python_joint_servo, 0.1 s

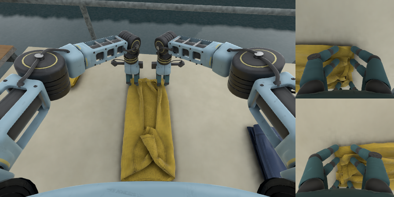R joints 83 7 -106 48 -85 72 40, 584 -71 24, 1 0 -100, -100 -3 -1, 27, tips 19 -21 131, 19 21 131, -19 22 131, -19 -21 131. L joints 82 6 -103 46 -86 73 37, 588 70 24, 1 0 -100, 100 -5 1, 27, tips 19 22 131, 19 -22 131, -19 -22 131, -19 22 131. Torso joints 688. Base. Head 0 57. Camera 125 0 574, 54 0 -84, 0 -100 0
right.servo_j([1.445, 0.118, -1.850, 0.840, -1.478, 1.262, 0.696])
right.gripper.move(0.027)
right.move_thumb(0.019, -0.021, 0.131)
right.move_index(0.019, 0.021, 0.131)
right.move_middle(-0.019, 0.022, 0.131)
right.move_ring(-0.019, -0.021, 0.131)
left.servo_j([1.423, 0.102, -1.806, 0.795, -1.508, 1.282, 0.649])
left.gripper.move(0.027)
left.move_thumb(0.019, 0.022, 0.131)
left.move_index(0.019, -0.022, 0.131)
left.move_middle(-0.019, -0.022, 0.131)
left.move_ring(-0.019, 0.022, 0.131)
torso.move(0.688)
base.move(0.000, 0.000, 0.000)
head.move(-0.001, 0.999)

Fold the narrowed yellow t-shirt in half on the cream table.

right.servo_j([1.423, 0.089, -1.848, 0.779, -1.473, 1.260, 0.666])
right.move_index(0.019, 0.021, 0.132)
right.move_ring(-0.019, -0.021, 0.132)
left.servo_j([1.402, 0.071, -1.805, 0.735, -1.504, 1.280, 0.621])
left.move_thumb(0.019, 0.021, 0.131)
